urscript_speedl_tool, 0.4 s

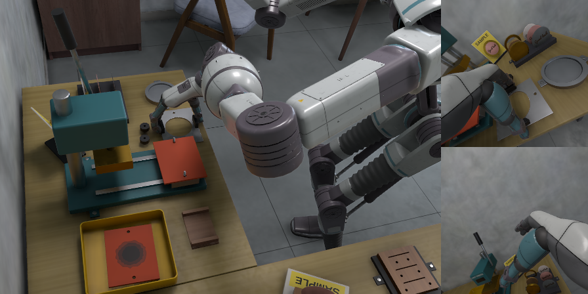R -111 586 1176, -21 41 -89, -96 -25 11, 119, tips 21 -14 152, 30 130 154, 6 130 155. L -41 992 1012, 0 100 0, 96 -1 29, 112, tips 22 11 153, 30 -122 156, 5 -120 154. Camera 1017, 7 73 68, 100 -9 0

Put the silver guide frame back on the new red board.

speedl(in_tool([0.000, 0.000, 0.000, 0.00, 0.00, 0.00]), a=5) # right
rq_move(0) # right
set_thumb([0.000, 0.000, 0.000]) # right
set_index([0.000, 0.000, 0.000]) # right
set_middle([0.000, 0.000, 0.000]) # right
speedl(in_tool([-0.003, 0.000, -0.053, 0.01, 0.00, 0.00]), a=5) # left
rq_move(47) # left
set_thumb([0.000, 0.000, 0.000]) # left
set_index([0.000, 0.000, 0.000]) # left
set_middle([0.000, 0.000, 0.000]) # left
